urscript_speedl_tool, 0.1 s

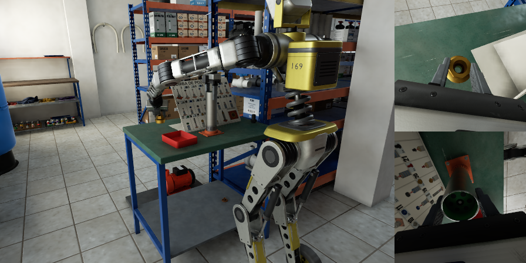R 69 225 1331, 0 100 0, 48 0 -88, 59. L -217 337 1406, -1 71 70, 100 0 1, 39. Base. Camera 426, -1 30 95, 100 2 0

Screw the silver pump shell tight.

speedl(in_tool([0.000, 0.000, 0.000, 0.00, 0.00, -0.03]), a=5) # right
rq_move(96) # right
speedl(in_tool([0.000, 0.000, 0.000, 0.00, 0.00, 0.00]), a=5) # left
rq_move(176) # left
set_base([0.000, 0.000, 0.00])
